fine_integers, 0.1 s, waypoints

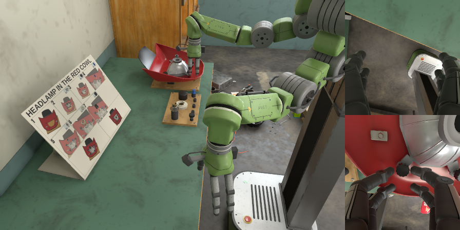R 499 -260 59, 1 0 -100, 12 -99 0, 28, tips 18 -22 146, 18 22 147, -18 22 146, -18 -22 147. L 362 507 125, 0 0 -100, 36 -93 0, 126, tips 18 74 147, 18 -74 147, -18 -74 147, -18 74 147. Base. Camera 386 979 730, 14 -78 -61, -99 -17 -2
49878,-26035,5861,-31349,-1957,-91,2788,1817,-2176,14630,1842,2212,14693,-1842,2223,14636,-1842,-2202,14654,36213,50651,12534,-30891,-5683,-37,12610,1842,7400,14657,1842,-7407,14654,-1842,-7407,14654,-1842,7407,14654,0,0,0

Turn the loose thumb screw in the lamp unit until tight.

49879,-26056,5794,-31356,-1926,-113,1287,1817,-1251,14627,1842,1204,14601,-1842,1179,14637,-1842,-1160,14650,36190,50629,12558,-30897,-5684,-37,12610,1842,7401,14657,1842,-7409,14653,-1842,-7409,14653,-1842,7409,14653,-13,-31,-4
